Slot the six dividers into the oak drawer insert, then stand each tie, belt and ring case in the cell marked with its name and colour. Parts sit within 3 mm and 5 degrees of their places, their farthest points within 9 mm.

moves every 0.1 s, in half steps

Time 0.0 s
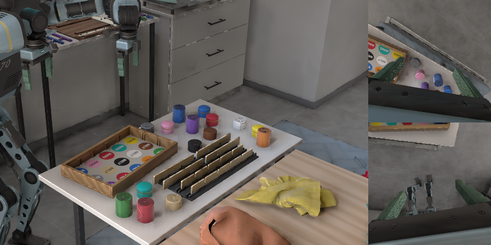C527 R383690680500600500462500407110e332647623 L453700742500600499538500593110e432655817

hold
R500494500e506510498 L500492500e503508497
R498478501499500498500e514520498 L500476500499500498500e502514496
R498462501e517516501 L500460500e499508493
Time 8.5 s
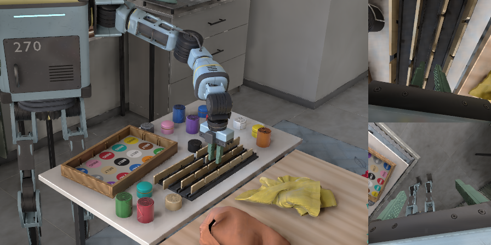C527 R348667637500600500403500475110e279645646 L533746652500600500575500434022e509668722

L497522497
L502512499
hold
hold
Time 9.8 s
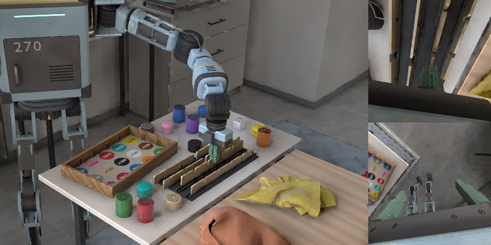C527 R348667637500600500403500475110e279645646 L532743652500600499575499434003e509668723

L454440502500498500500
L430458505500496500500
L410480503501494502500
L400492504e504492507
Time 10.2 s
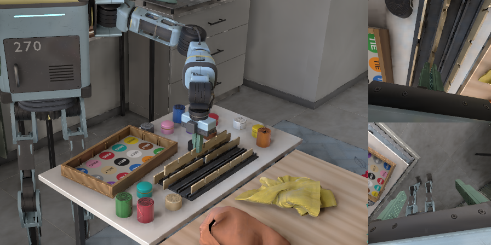C527 R348667637500600500403500475110e279645646 L515736653501600499577499437003e512664728

L403494504500496500500
L403492504498494501500
L402496505
L400494504501496502500
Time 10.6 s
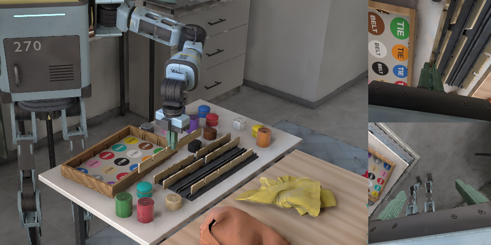C527 R348667637500600500403500475110e279645646 L494734654500600499579499439003e512664729

L400494504501496502500
L400494504500496500500
L402494505500496500500e487506469
L402498505501494502500
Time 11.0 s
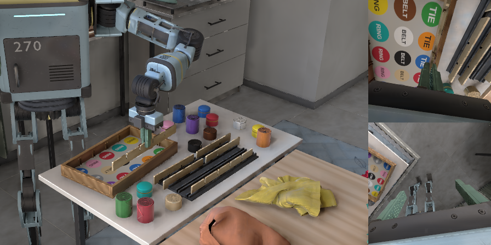C527 R348667637500600500403500475110e279645646 L472733655501600499581499442003e509666723

L408504503
L436520502500498500500
L470528502500498500500
L490520501
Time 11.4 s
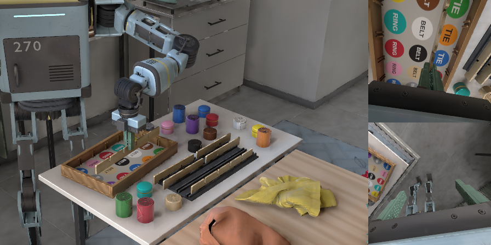C527 R348667637500600500403500475110e279645646 L460737655500600500583500444003e506670717

hold
L500502500
hold
L500500500
hold
L500502500
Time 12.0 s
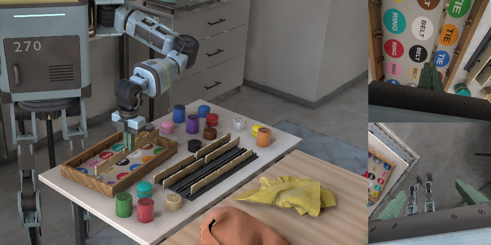C527 R348667637500600500403500475110e279645646 L460738655500600500583500444003e505671717

L500506500
L500510500
L500510500
L500512500
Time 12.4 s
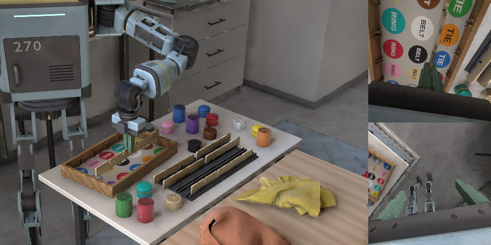C527 R348667637500600500403500475110e279645646 L460739655500600500583500444003e505671717

L501512502
L501514502
L500514500
L500512500
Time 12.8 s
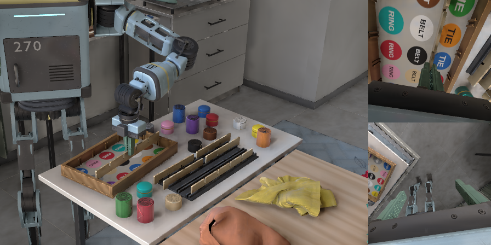C527 R348667637500600500403500475110e279645646 L460742655500600500583500444003e505673717

hold
hold
hold
L500512500
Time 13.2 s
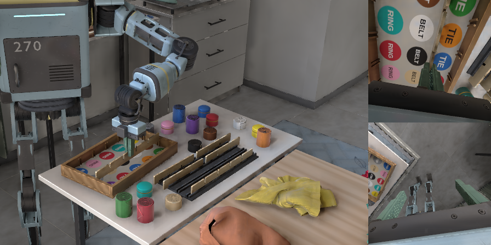C527 R348667637500600500403500475110e279645646 L460743655500600499583500444003e505673717

L500524500
L500528500
L500526500
L500524500
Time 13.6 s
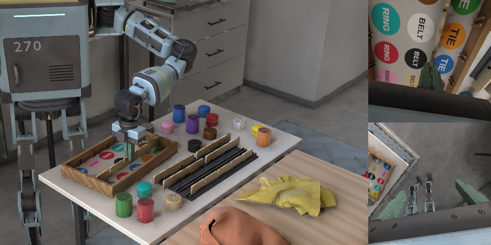C527 R348667637500600500403500475110e279645646 L460748655500600500583500444003e504675717

L500518500
L500514500
hold
hold
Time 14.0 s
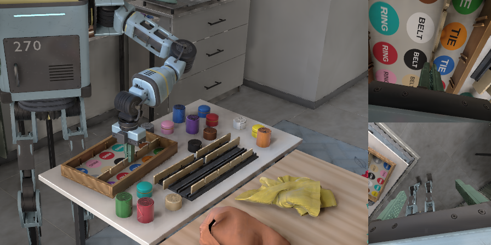C527 R348667638500600500403500475110e279645646 L460748655500600499583500444003e503675717

hold
L501508502
L500504500500500500513
L500502500
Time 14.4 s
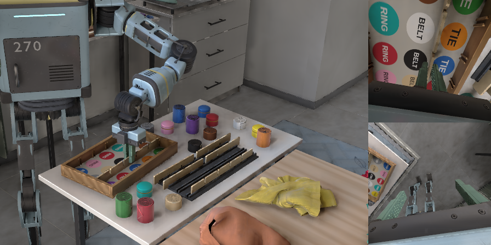C527 R348667637500600500403500475110e279645646 L460749655500600500583500444016e503676717

hold
hold
hold
hold
hold
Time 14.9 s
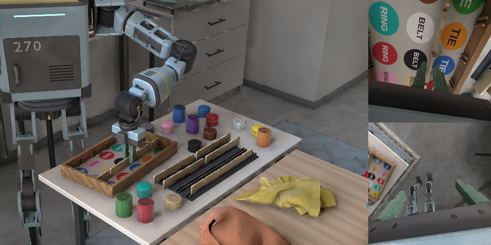C527 R348667637500600500403500475110e279644646 L460749655500600499583500444016e503676717

L500480500
L506462500
L528458499500502500500e518470511
L554466498500502500506
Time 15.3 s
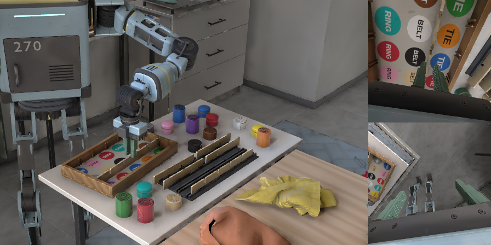C527 R348667637500600500403500475110e279645646 L463742655500600499582499443016e505672718

L577476497500504500500
L592488497
L595494497500504500500
L594496496500504500500
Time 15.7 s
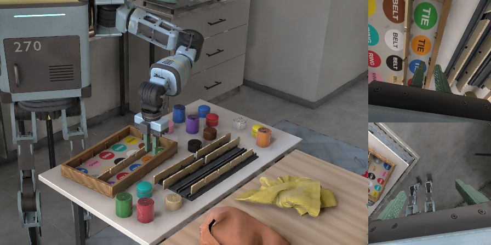C527 R348667637500600500403500475110e279645646 L481739655500600499581500441022e510667725

L597496496500504500500
L598496498500504500500
L598494498500504500500
L597496496500504500500e504486505
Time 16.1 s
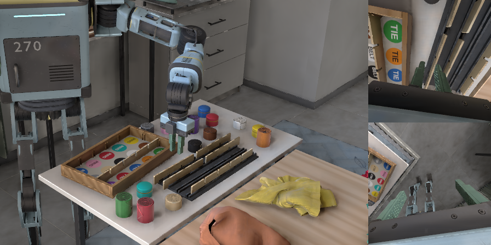C527 R348667637500600500403500475110e279645646 L503737654500600499579500439022e512665729

L598496495500504500500
L597496496499504498500
L594496496499504498500
L597496496502504499500
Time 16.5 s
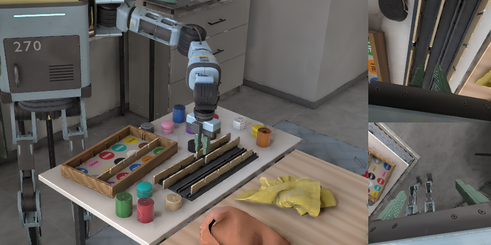C527 R348667637500600500403500475110e279644646 L524737653499600499577500436022e512664728

L597498496502504499500
L592502497499504498500
L570510498499504498500
L543518498
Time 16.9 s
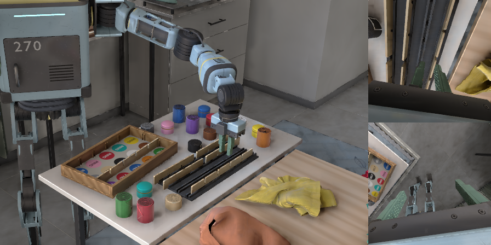C527 R348667637500600500403500475110e279644646 L543737653499600499575500434022e508665720

L520514496
hold
hold
hold
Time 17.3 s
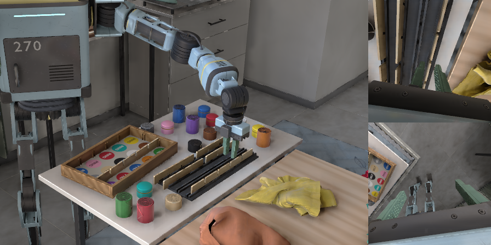C527 R348667637500600500403500475110e279644646 L546739652500600499575500434022e506666717

L487514482
L474528464
L474540464
L483542477
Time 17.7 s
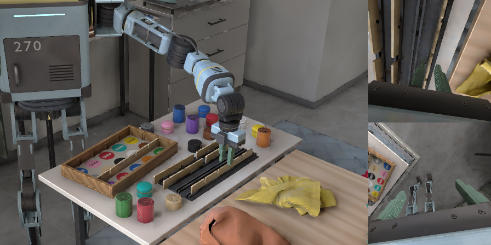C527 R348667637500600500403500475110e279644646 L542744647500600499575500434022e501669710

L489534491
L499522498
L501512502
L499506498
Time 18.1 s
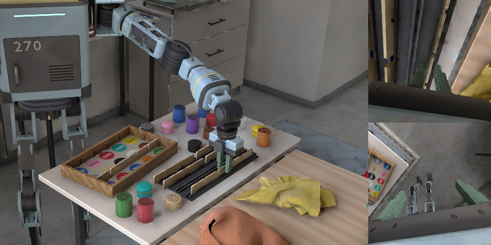C527 R348667637500600500403500475110e279644646 L541750646500600499575500434022e498672706

hold
hold
hold
L501500502500500500478
hold
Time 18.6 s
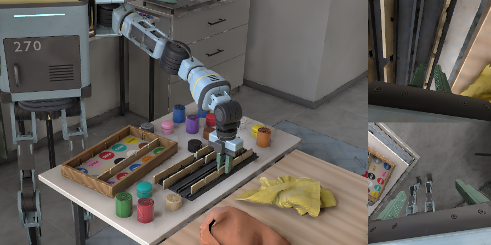C527 R348667637500600500403500475110e279644646 L541750645500600499575500434021e497672705

L500500500
hold
hold
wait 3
L500478500
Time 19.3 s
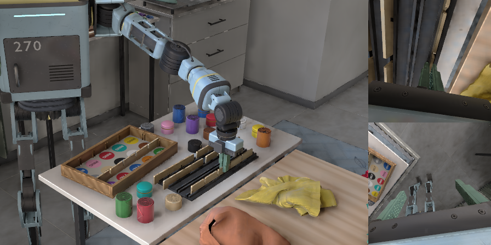C527 R348667637500600500403500475110e279644646 L541750645500600499575500434003e497672705

L497456500
L483448504500498500500e542468546
L465450509
L444458514501498502500
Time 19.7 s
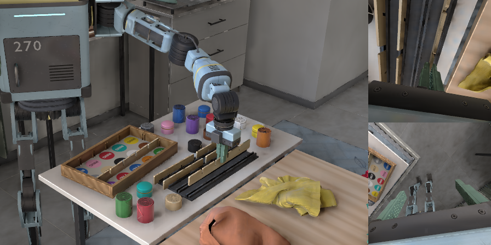C527 R348667637500600500403500475110e279644646 L537739646501600499576499435003e505666715

L421478518501498502500
L403492520501496502500
L399496521498496501500
L401494519498496501500
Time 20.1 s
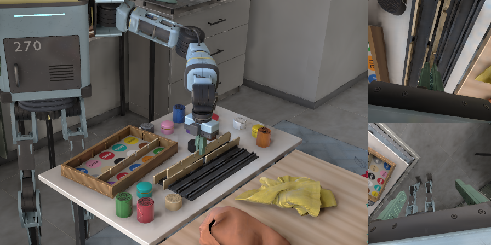C527 R348667637500600500403500475110e279644646 L518736650501600499577499437003e511664726

L401496519e508494519
L401496519501498502500e505494509
L399496521501496502500
L399496521501496502500
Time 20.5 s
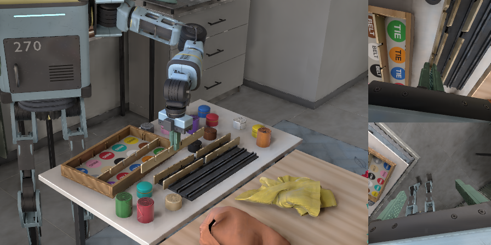C527 R348667637500600500403500475110e279645646 L496735655500600499579499439003e512663729

L399496521501496502500
L401496519500496500500
L401496519
L402496521500498500500
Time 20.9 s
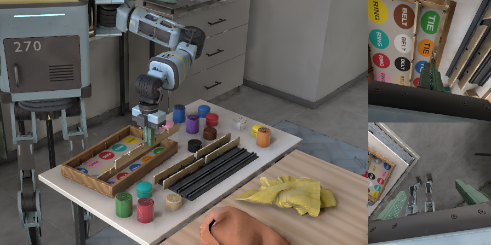C527 R348667637500600500403500475110e279645646 L474734659501600499581499441003e511666726

L402498521501496502500e484510469
L402500521501496502500
L402502518498496501500
L422514517
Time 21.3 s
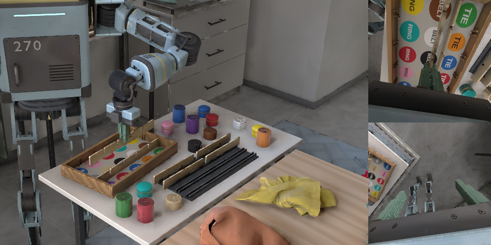C527 R348667637500600500403500475110e279644646 L452734664500600499582499443003e506670719

L454526511500498500500
L481526503
L496514501
hold
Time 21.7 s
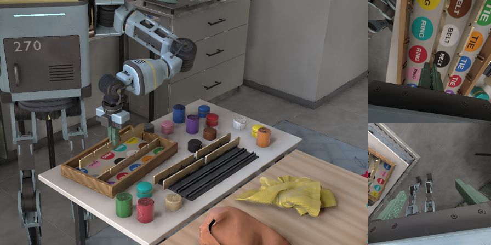C527 R348667637500600500403500475110e279644646 L446738665500600499583499444003e504673716

L500500500
hold
hold
L499502498
L499506498
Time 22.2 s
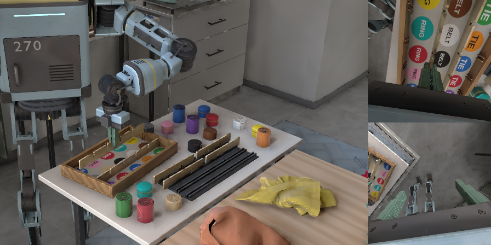C527 R348667637500600500403500475110e279644646 L445739665500600499583499444003e503673716

L500508500
L500510500
L500512500
L500514500
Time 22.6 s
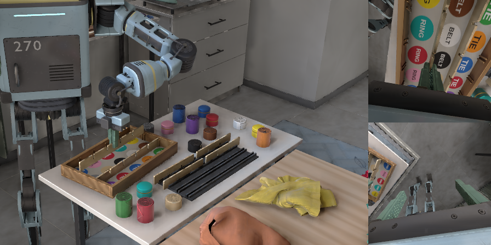C527 R348667637500600500403500475110e279644646 L446741665500600498583499444003e503674716

L500516500
L500514500
L499510498504500499500
hold
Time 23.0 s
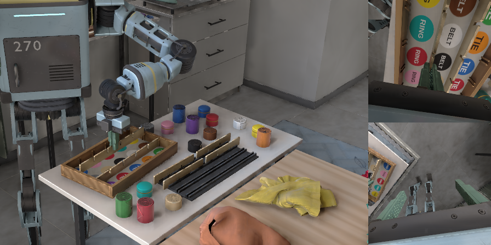C527 R348667637500600500403500475110e279644646 L446743665499600499583500444003e503675717

hold
hold
L499512498
L500524500
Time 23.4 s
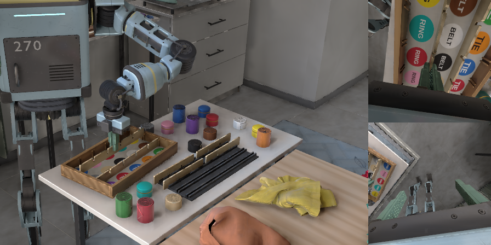C527 R348667637500600500403500475110e279644646 L446744665499600499583500444003e503676717

L500530500
L500528500
L500524500
L499520498
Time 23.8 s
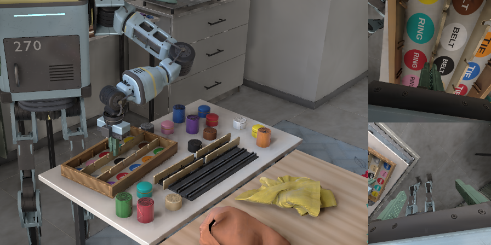C527 R348667637500600500403500475110e279644646 L446749665500600499583500444003e502678717

L499514498
hold
hold
hold
L500506500
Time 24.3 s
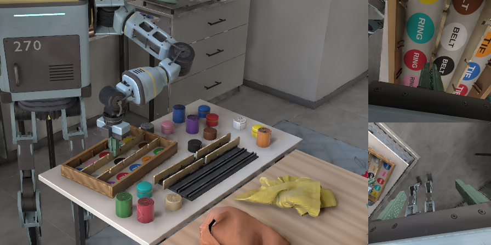C527 R348667637500600500403500475110e279644646 L446749665500600499583500444003e502678716

L500502500500500500513
L500500500
hold
hold
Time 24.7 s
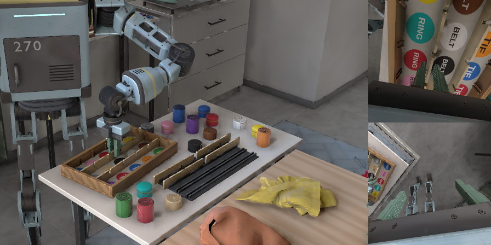C527 R348667637500600500403500475110e279644646 L446749665500600499583500444016e502678716

hold
hold
L500482500
L504462499e510478497
L530454492500502500500
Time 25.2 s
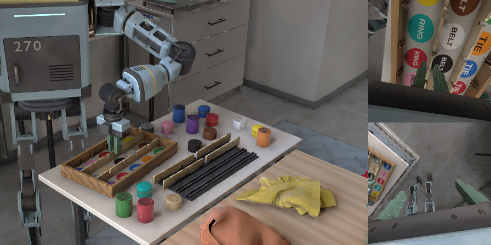C527 R348667637500600500403500475110e279644646 L446745665500600499583500444016e503676716

L558462487500504500506
L584474481500506500500
L598488479500508500500
L605492478500508500500
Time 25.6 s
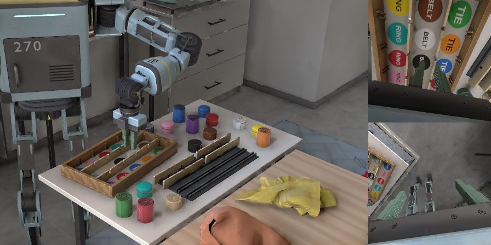C527 R348667637500600500403500475110e279645646 L463739661500600499580500440022e508669723

L604492477500506500500
L605492478500506500500
L605494478500506500500
L604496477500508500500e505482506
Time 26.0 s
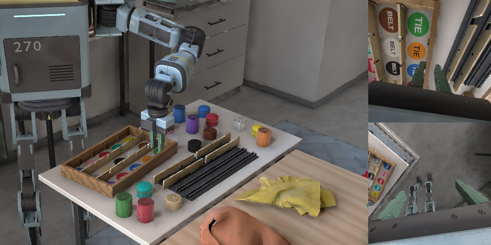C527 R348667637500600500403500475110e279645646 L486737656499600499577500436022e512665728

L600500478500508500500
L576508485
L546520492500504497500
L522514495
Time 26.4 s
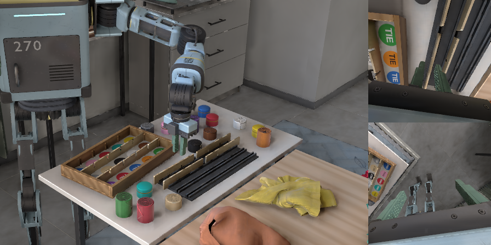C527 R348667637500600500403500475110e279644646 L503739653500600499574500433022e511664728

hold
hold
hold
L487512482500498500500
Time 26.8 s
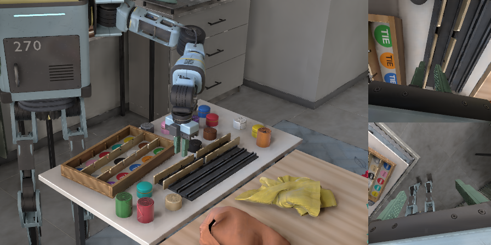C527 R348667637500600500403500475110e279644646 L504739653500600499574499433022e511665727

L473526465498496501500
L473538468
L482542479
L492534491
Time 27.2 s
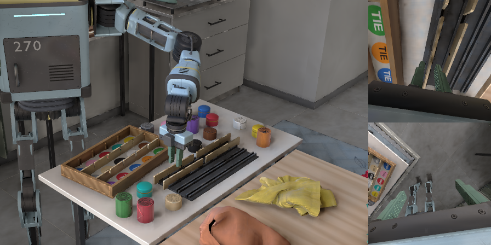C527 R348667637500600500403500475110e279644646 L499747646500600499575500434022e507669721

L497522497500500500500
L501510502
L500506500
hold
